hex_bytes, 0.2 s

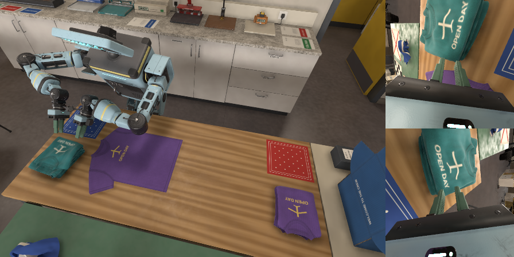R -739 948 812, -5 73 -68, -20 -68 -71, 24. L -607 947 779, -32 73 -60, 20 67 71, 24. Base. Camera 1865, 3 74 67, 100 -4 0

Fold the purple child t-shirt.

800800800800800800C72800800800800800800C807908BA820
